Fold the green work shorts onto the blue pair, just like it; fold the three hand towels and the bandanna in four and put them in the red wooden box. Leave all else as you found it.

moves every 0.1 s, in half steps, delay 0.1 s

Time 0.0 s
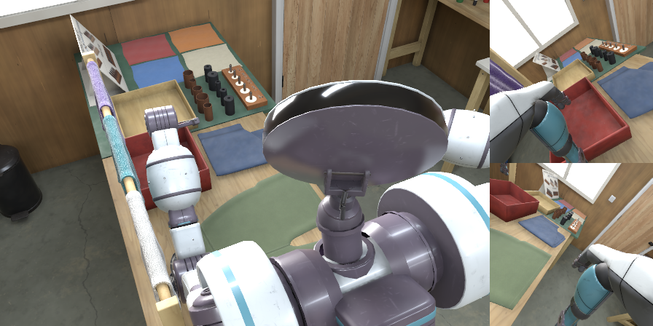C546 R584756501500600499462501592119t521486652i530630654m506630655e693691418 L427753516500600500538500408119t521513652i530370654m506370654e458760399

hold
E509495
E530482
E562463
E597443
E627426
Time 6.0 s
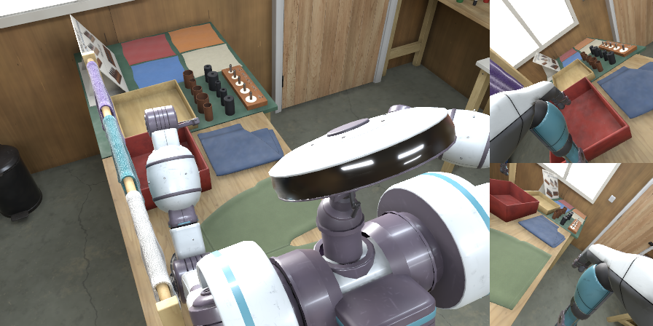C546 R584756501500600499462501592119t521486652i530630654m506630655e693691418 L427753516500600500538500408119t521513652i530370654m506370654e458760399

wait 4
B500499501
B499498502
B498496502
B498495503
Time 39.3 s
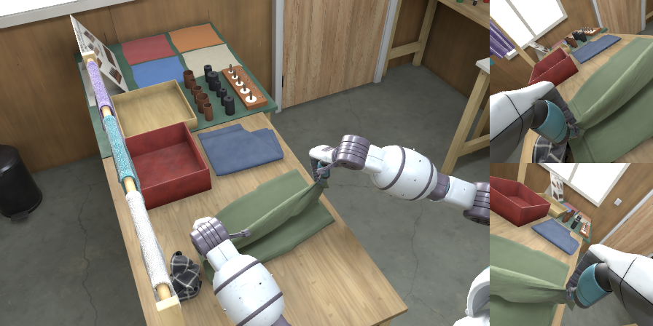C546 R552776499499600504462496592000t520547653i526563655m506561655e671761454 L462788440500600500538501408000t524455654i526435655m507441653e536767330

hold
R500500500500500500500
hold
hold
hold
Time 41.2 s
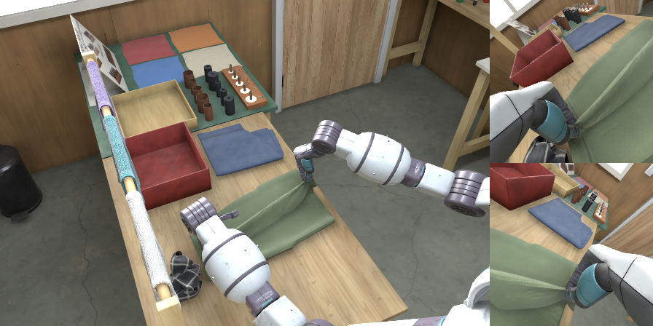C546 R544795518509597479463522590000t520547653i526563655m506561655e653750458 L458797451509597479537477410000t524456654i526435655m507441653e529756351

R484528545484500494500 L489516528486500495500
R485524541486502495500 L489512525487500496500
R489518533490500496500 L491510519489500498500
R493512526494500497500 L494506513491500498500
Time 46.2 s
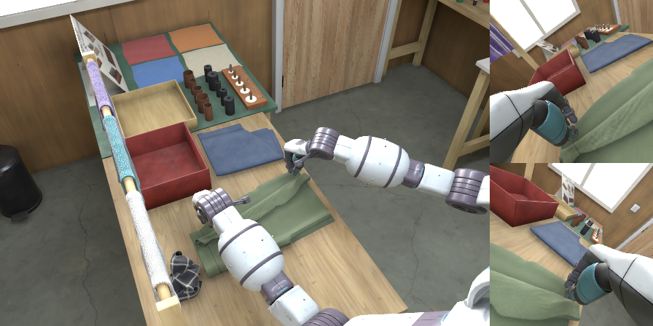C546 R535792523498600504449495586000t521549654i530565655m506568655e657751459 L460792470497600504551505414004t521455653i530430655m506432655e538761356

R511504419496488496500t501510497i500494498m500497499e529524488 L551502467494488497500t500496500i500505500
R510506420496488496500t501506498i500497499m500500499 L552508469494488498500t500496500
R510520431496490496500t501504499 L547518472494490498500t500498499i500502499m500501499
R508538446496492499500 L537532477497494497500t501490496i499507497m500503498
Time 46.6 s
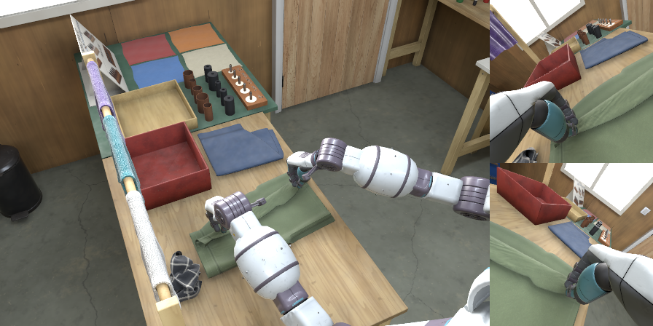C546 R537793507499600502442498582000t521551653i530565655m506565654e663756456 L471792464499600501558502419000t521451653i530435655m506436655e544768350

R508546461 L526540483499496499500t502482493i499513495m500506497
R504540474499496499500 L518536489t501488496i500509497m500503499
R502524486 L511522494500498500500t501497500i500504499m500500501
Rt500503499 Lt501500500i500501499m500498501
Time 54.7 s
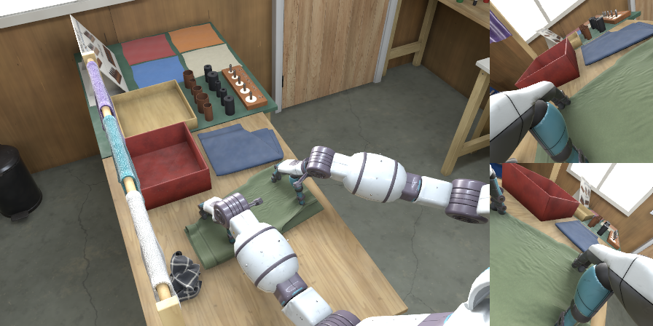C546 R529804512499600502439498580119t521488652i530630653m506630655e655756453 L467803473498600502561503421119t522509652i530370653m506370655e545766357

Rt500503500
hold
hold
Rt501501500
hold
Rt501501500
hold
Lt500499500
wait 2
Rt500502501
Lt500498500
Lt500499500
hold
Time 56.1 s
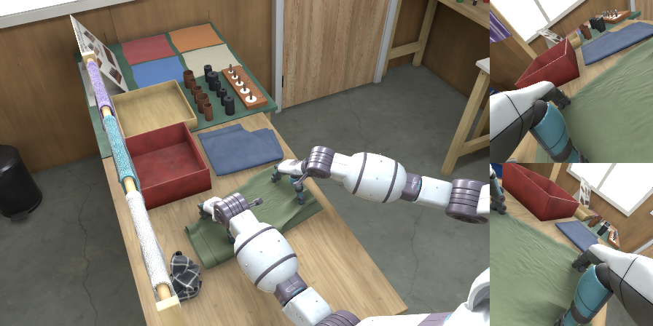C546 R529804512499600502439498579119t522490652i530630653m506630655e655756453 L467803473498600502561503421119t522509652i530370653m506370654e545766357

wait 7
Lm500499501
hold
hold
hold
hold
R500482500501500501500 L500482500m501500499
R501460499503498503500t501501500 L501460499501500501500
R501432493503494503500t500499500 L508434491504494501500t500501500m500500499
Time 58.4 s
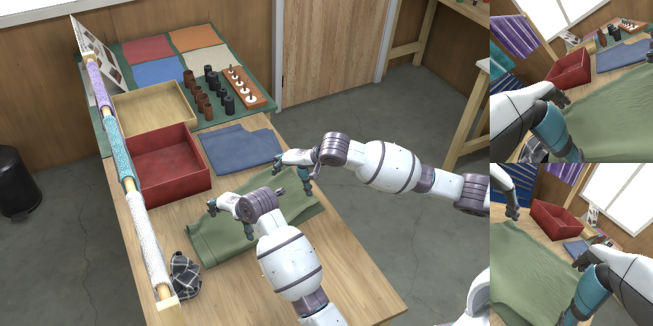C546 R531778497494600505423492564119t521487652i530630653m506630655e664755458 L483778455494600506576508436119t521514652i530370653m506370654e557777344

R509480454500480500500 L564478431497480500500e534524456
R507480456500480500500 L563480430499480499500e514516443
R507482456499478501500 L561484429497478500500e514514443
R507486456499478501500 L563488430499478499500e530518454
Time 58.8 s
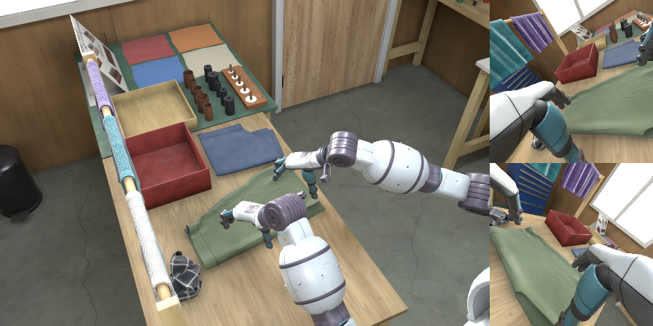C546 R533774488493600505415491552119t521487652i530630653m506630655e668755459 L495774442493600505585509448119t521514652i530370653m506370654e563781334

R509486460500480500500 L564488431499480499500
R511488461500480500500 L564490431499480499500
R511492461500480500500 L564492431497480500500
R511496464499482501500 L559496434497482500500e532514459
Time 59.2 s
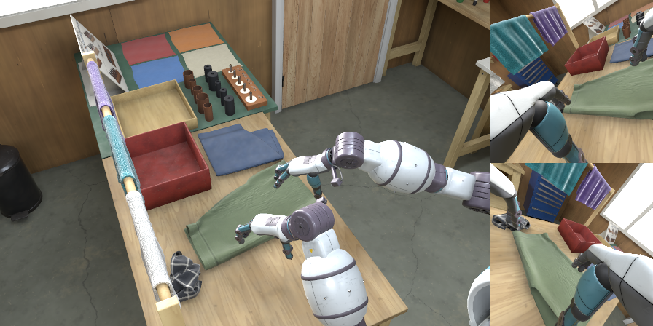C546 R534771481492600504409491541119t521487652i530630653m506630655e671755460 L506771429492600505591509459119t521514652i530370653m506370654e570785328

R508496470499484501500 L552498442497484500500e517508457
R507498477499488499500 L541500454497488500500e514506467
R505500483499492499500 L531500468499490499500e517504481
R502502491 L516502482
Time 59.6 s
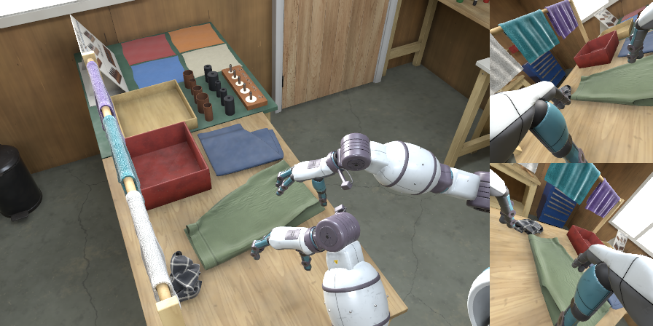C546 R536770474491600503405490530119t521487652i530630653m506630655e674756460 L517770418491600504595510469119t521514652i530370653m506370654e576787319

hold
hold
hold
hold
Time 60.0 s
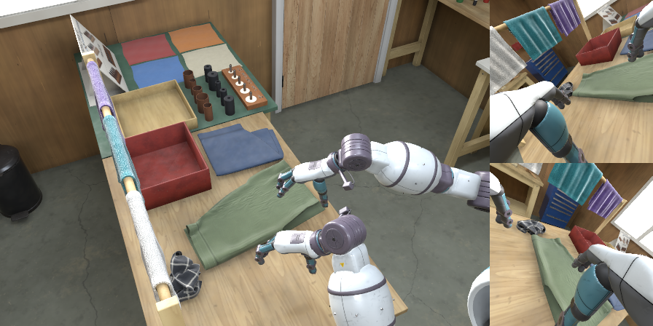C546 R536771473491600503405491529119t521487652i530630653m506630655e674756460 L519771415491600503595509472119t521514652i530370653m506370654e577787318

hold
hold
B501499501
B502497502
L501500501 B503494504
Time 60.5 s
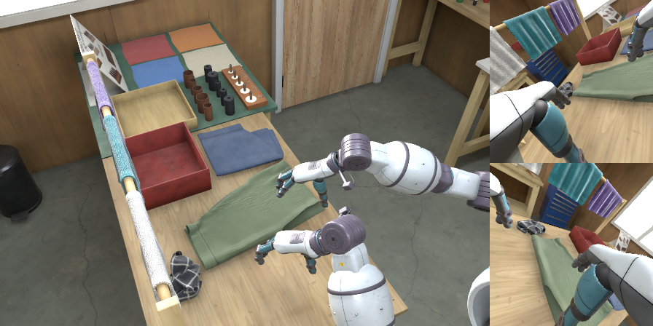C546 R536770473491600503405491529119t521487652i530630653m506630655e674756461 L519771415491600503596509472119t521514652i530370653m506370654e577787319

B504491506
B506489508
B507487509
B508485511
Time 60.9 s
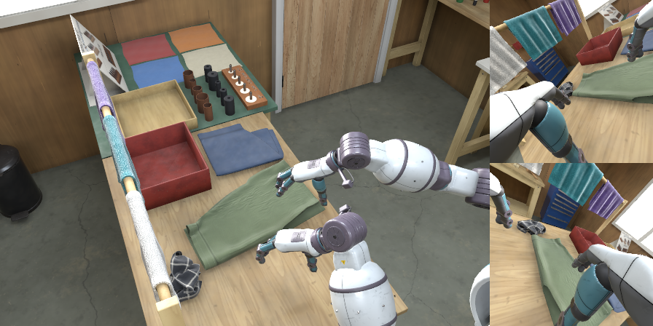C546 R536770475491600502404491527119t521487652i530630653m506630655e674756465 L520771417491600503596509474119t521514652i530370653m506370654e580787321

B509483513
B511481515
B512479516
B513476517
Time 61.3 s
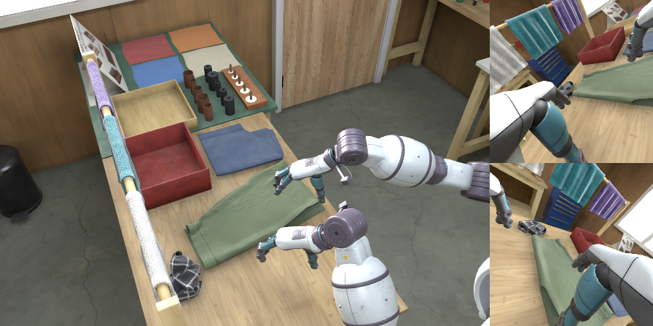C546 R534770477491600502403491523119t521487652i530630653m506630655e673756471 L521771419491600502597509477119t521514652i530370653m506370654e583787324

B514474518
B516473520
B517471521
B517469523
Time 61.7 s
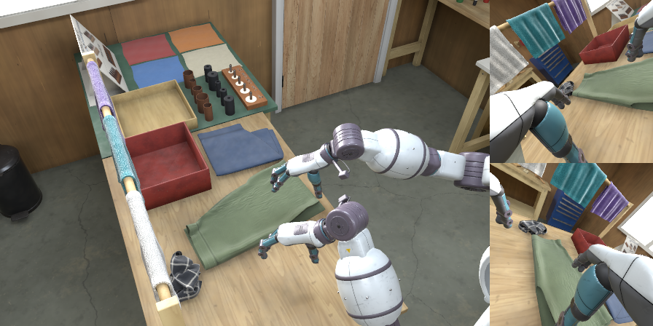C546 R532770482491600502402491517119t521487652i530630653m506630655e670756485 L522771423491600502598509483119t521514652i530370653m506370654e591787333

B518467524
B519466525
B520465526
B521464527
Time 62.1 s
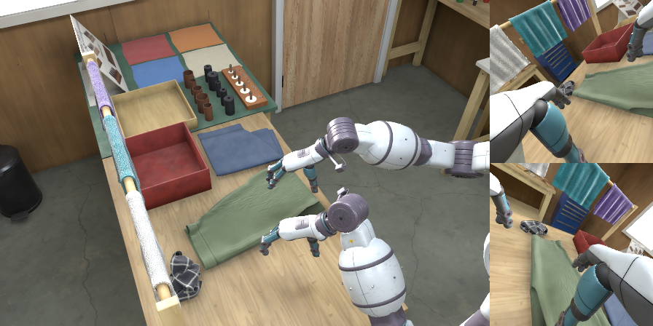C546 R529770487491600501401491511119t521487652i530630653m506630655e667756500 L523771427491600501599509490119t521514652i530370653m506370654e598787342

B522462528
B522461528
B523460529
B523460530
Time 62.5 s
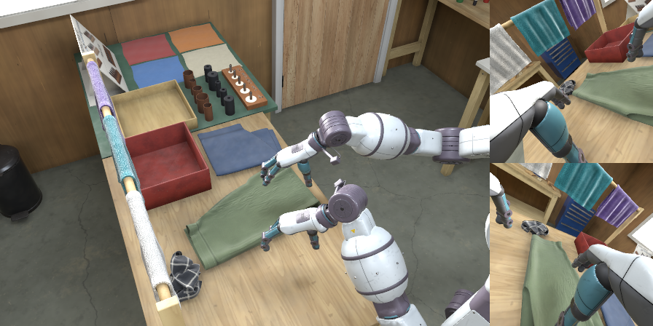C546 R525771492491600500400491504119t521487652i530630653m506630655e663756512 L524771432491600501600509497119t521514652i530370653m506370654e603787351

B524459531
B524458531
B524457531
B524457531
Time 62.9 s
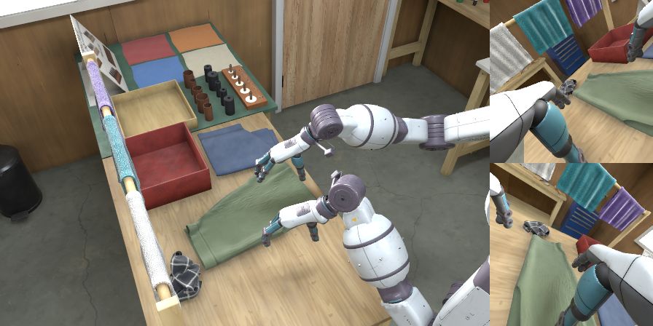C546 R520771498491600499401491494119t521487652i530630653m506630655e654756534 L524771438491600500599509507119t521514652i530370653m506370654e612787367

B525457532
B525457532
B525457532
B524458531
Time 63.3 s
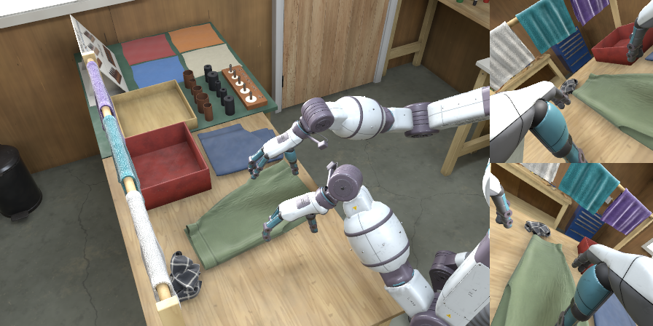C546 R515771503491600499402491485119t521487652i530630653m506630655e645756551 L524771444491600499598509515119t521514652i530370653m506370654e618787381

B524458531
B524458531
B524458531
B523459530
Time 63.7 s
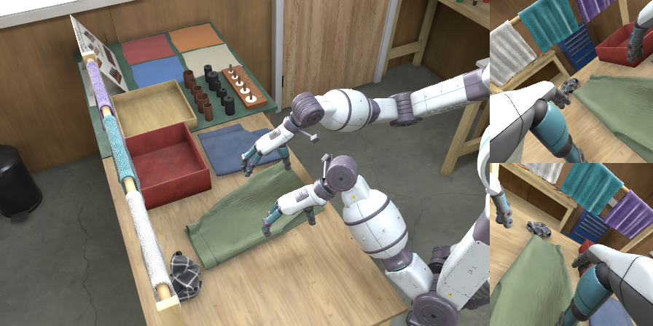C546 R509770507491600498403491476119t521487652i530630653m506630655e634756566 L524771449491600498597509524119t521514652i530370653m506370654e623787395

B523460529
B522461528
B522462528
B521463527
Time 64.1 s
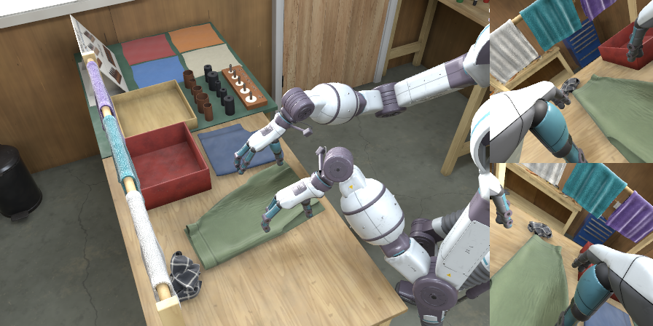C546 R504771511491600497405491470119t521487652i530630653m506630655e626756577 L523771454491600498595509531119t521514652i530370653m506370654e625787405

B520465526
B519466525
B519467524
B518469523
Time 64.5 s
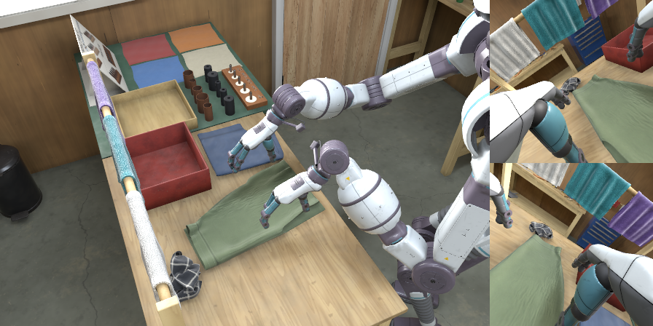C546 R498771514492600496408491462119t521487652i530630653m506630655e613756592 L521771459492600497592509538119t521514652i530370653m506370654e627787420

B517471522
B515472521
B514474519
B513476517
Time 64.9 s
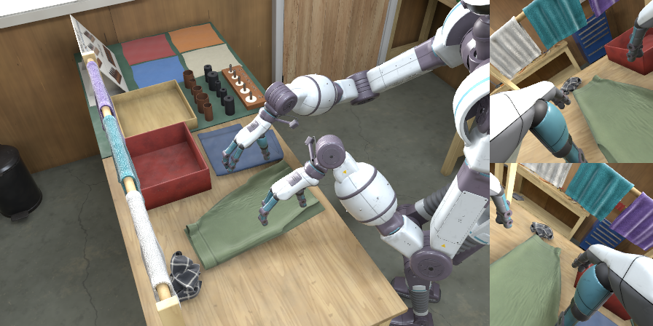C546 R494771516492600496410491457119t521487652i530630653m506630655e606756598 L520771462492600496590509543119t521514652i530370653m506370654e628787428

B512478516
B511480515
B510483513
B509485511
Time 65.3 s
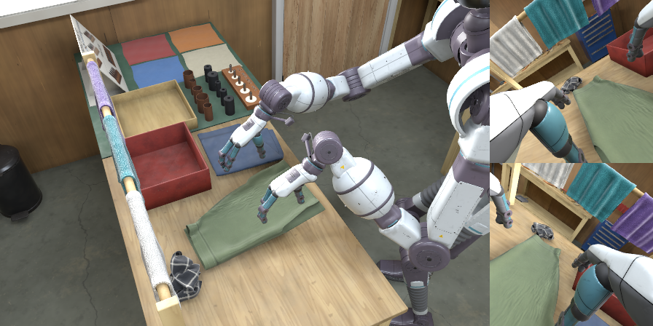C546 R490771518492600496412491453119t521487652i530630653m506630655e597756606 L519771465492600496588509548119t521514652i530370653m506370654e629787437

B507487509
B506489508
B504491506
B503494505
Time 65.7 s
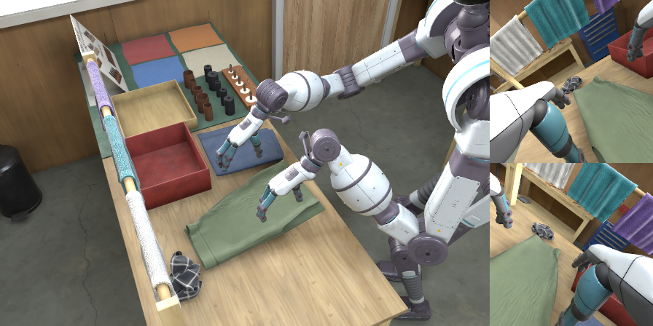C546 R489771519492600495413491451119t521487652i530630653m506630655e593756609 L518771467492600496587509549119t521514652i530370653m506370654e629787441

B502496503
hold
hold
hold
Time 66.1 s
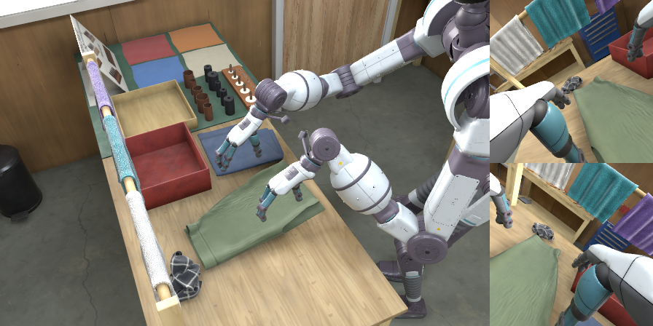C546 R488771519492600495414491450119t521487652i530630653m506630655e592756610 L518771467492600496586509550119t521514652i530370653m506370654e629787442

hold
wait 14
R500502500t500503501i500498501 L500502500t500496501i500502501m500501500
R500510496500500498500t500508501i500492501m500496500 L496508500502502500500t500492501i500509501m500505500
R500520492500498498500t500511501i500488501m500493500 L490518502502504498500t500489501i500512501m500508500
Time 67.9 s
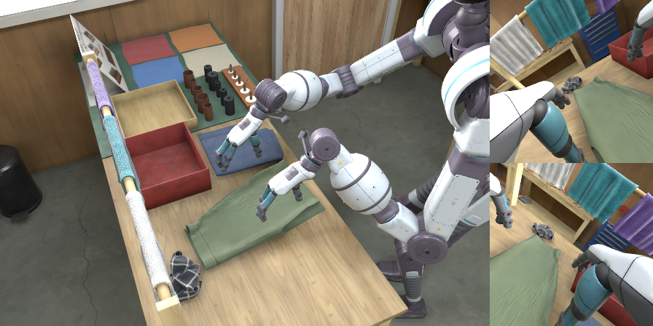C546 R488771519492600495414491450119t521488652i530629654m506630655e592756610 L518771467492600496586509550119t522511653i530371654m506370654e629787442

R500532488500496496500t500512500i500488500m500490500 L486530502504506498500t500489500i500512500m500510500
R498540488500496494500t500510500i500490500m500490500 L482538505504506498500t500490500i500510500m500510500
R498544488500498494500t500510500i500491500m500489500 L482542505506506496500t500490500i500510500m500510500
R498544488500498494500t500510500i500490500m500489500 L482542505506508496500t500490500i500510500m500511500
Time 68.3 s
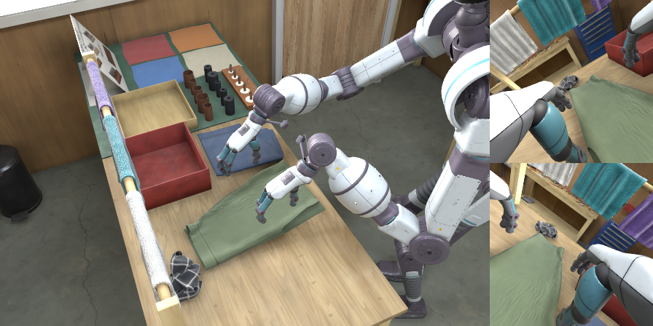C546 R488778516496600495415494448092t522503653i530613655m506618655e592757608 L515777468494600499588506547092t522497653i530388654m506383654e630787442

R498546490500496494500t500506500i500495500m500489500 L486544502506508496500t500493500i500505500m500511500
R498546492500496494500t500504500i500495500m500490500 L490544500506508498500t500495500i500506500m500511500
R500546494500496494500t500504500i500495500m499495500 L494544500506508498500t500496500m500505500
R500548496502496494500m499496500 L496546500506508498500t500498500i500502500m499500500
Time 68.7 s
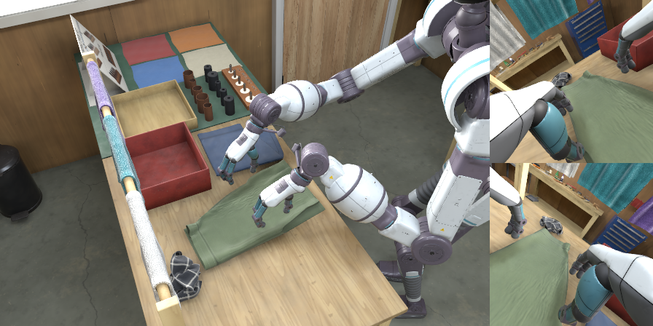C546 R488787514500600495415498447073t522511653i530604655m506604655e593758605 L513786468497600503591502542071t522488653i529397654m506397654e633788441

R500548498t500501500i500499500m500499500 L498546500t500491500i500506500m500502500e520500487
R500546500500500498500t500506500i500496500m500496500 L498546500t500498500i500501500m500502500
R500544500t500499500i500499500m500499500 L500542500t500496500i500503500
R500536500t500504500i500497500m500498500 L500538500t500503500i500498500
